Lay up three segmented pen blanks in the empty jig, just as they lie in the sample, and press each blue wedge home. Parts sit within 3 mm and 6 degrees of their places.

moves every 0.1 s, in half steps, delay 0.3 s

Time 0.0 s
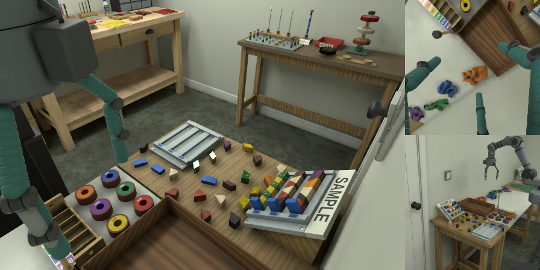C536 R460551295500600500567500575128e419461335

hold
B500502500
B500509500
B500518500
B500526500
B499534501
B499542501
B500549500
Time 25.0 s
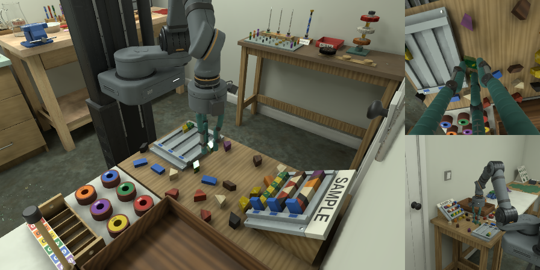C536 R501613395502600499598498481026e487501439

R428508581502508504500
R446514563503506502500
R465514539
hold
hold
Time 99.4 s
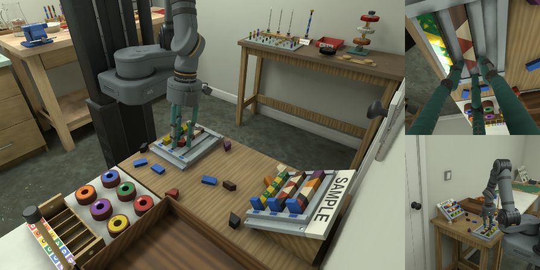C536 R481619408488598484598509481038e482497451

R519480465503482499500
R531488437505466499500
R546492408507452497500
R554492395505444496500
R557494390503440495500
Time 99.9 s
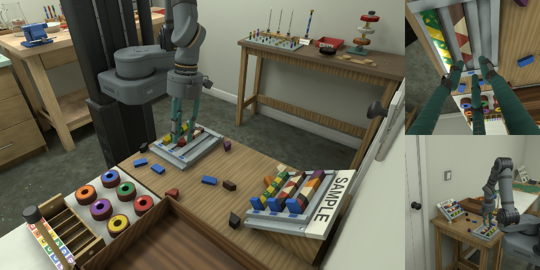C536 R482613405489598484599509487038e482495453

R557496390500440496500e513530419
R555498389499440495500e512536418
R557502390499438495500
R555504389497438493500
R556506387494440494500
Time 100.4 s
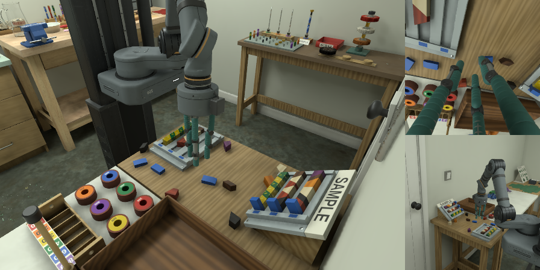C536 R496611377499599486592506538038e486500432

R557508390492440493500
R551510403493446496500
R537512422493458496500
R524510452494474494500
R510504480
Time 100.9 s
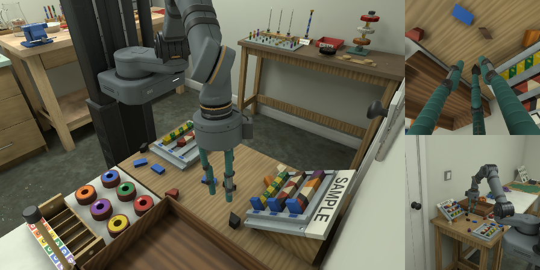C536 R510612350509599487562504578038e489512407

hold
hold
hold
R500512500
R503524499499500502500
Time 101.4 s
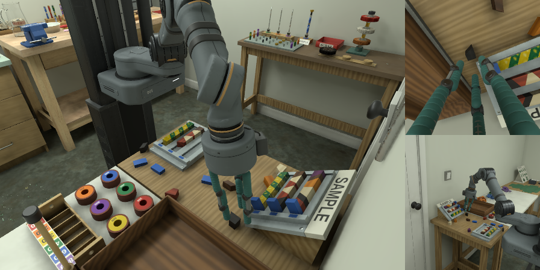C536 R517614336516598487539506592038e489518397

R503530499
R500530500
R497526501
R500520500
hold
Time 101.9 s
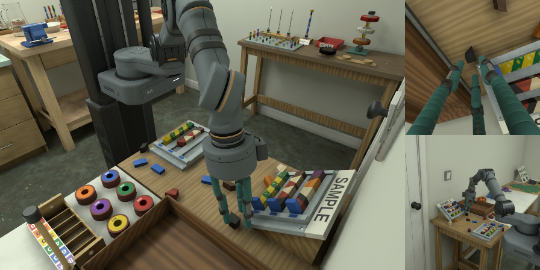C536 R518618335515598486539507592038e490520396

hold
R500500500
hold
R500500500500500500485
R500500500
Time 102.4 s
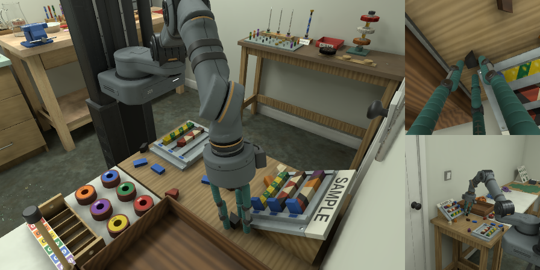C536 R518623335515598486539507592038e490522395

hold
hold
hold
hold
R498500499500500500495
R496498500
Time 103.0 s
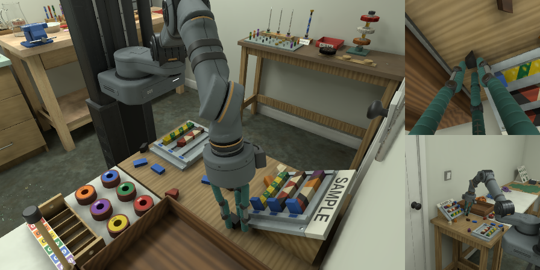C536 R518623336515598486539507592027e490522395

R491494499
R493484500
R497474501
R502462501
R500458504500502500500
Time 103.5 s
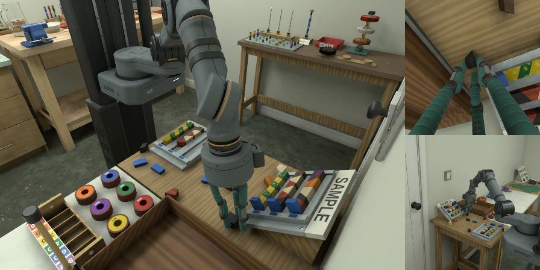C536 R516622335515598486539507592027e489522395

R487466522502514501500
R470482545503528502500
R457488572506546501500
R446488594508560502500
R438490603507566504500
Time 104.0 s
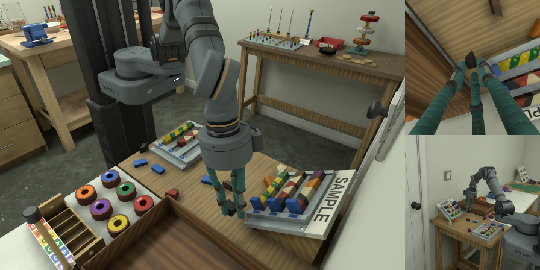C536 R514613339514598485546506589027e488516399

R438492603504564505500e492464586
R438496603504566505500e492472591
R437498605502566504500e489472584
R438502603502566504500
R438504600501566503500
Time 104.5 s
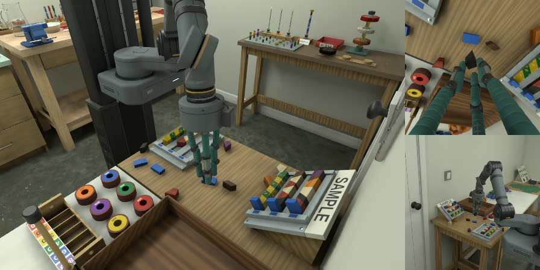C536 R499610364505599484587504550027e485504421

R438506600498566503500
R439508601497564505500
R451510582497552505500
R465510558498538503500
R482506529499520502500
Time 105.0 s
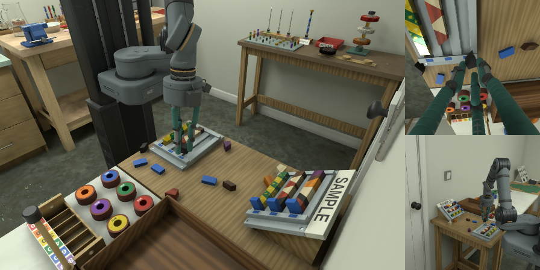C536 R482611392493598483599505490027e481496444

hold
hold
R501502498502500501500
hold
hold
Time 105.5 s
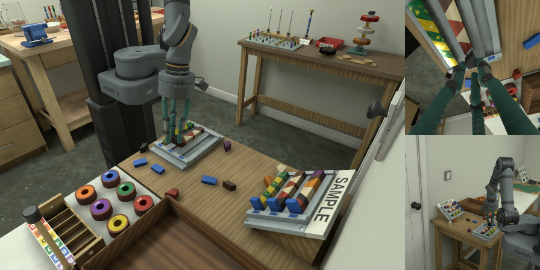C536 R476612403488598483594506467027e479494453

R498516499499502497500
R498532499499504497500
R500532500
R502524501
R502514504
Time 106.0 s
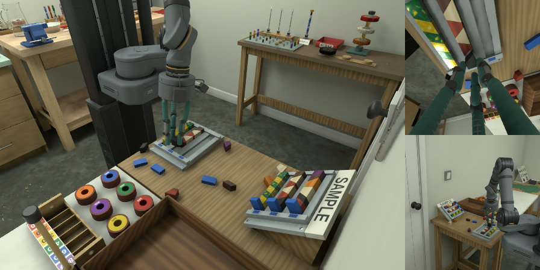C536 R476615403489598484594505466027e479495451

R502506504
hold
R502500501
hold
hold
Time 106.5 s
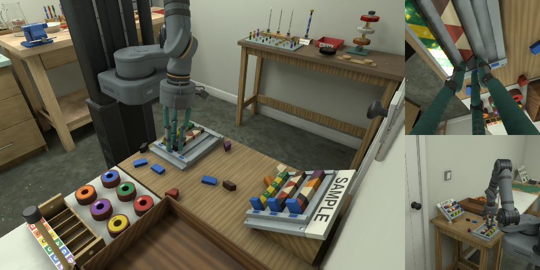C536 R476619404489598484594505465027e480497448

R500500500500500500511
hold
hold
hold
R500498500
R500492500
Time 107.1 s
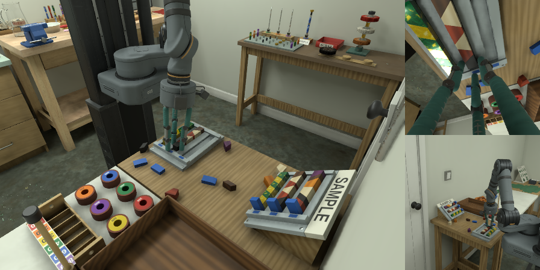C536 R476619404489598484594505466037e480497448

R500484500
R500476500
R506472501500498500500
R529476501500480500500
R559484503502460501500
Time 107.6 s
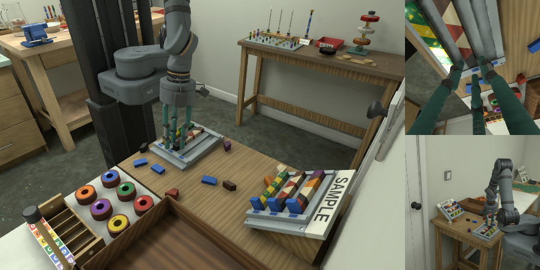C536 R476617404489598484594505465038e480496449

R592492506503438502500
R616500509503420502500
R627508511502412501500
R623516509500416500500
R603520508497430501500
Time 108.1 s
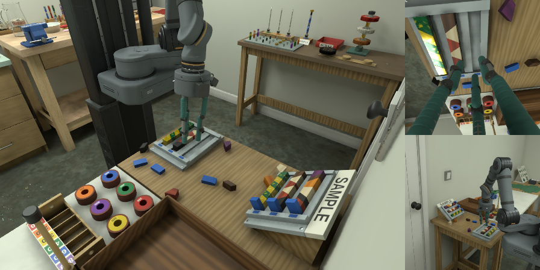C536 R492612405494598482600507502038e483494454

R576522506497448501500
R542514504498472499500
hold
R500500500499498497500
R498500499
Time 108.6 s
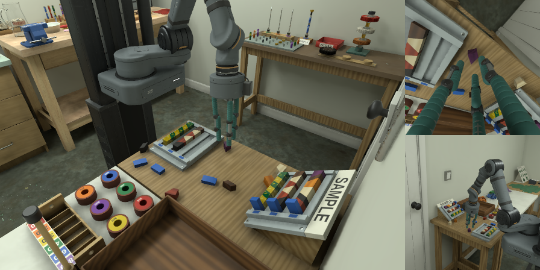C536 R517616407503598480580510559038e494498453

hold
hold
hold
R500514500503500499500
R500528500503502499500
R500530500e509518489
